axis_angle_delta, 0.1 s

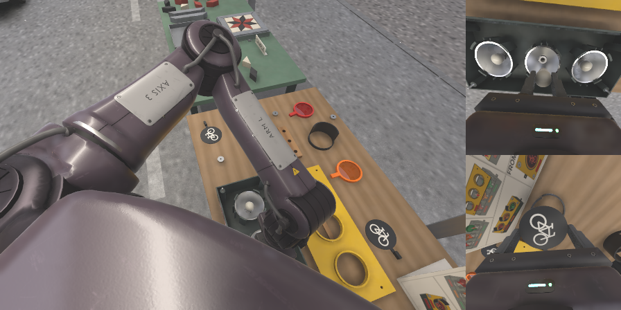R 200 -480 140, 0 0 -100, -99 16 0, 99. L 241 -12 150, 0 0 -100, -71 -71 0, 30. Base. Camera 114 30 745, 47 25 -85, 47 -88 0

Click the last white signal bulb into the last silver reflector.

right position: 0.1 -0.1 0.0; gripper: 9.3
left position: 0.1 0.0 -1.3; gripper: 2.3
base: 0.0 0.0 0.0
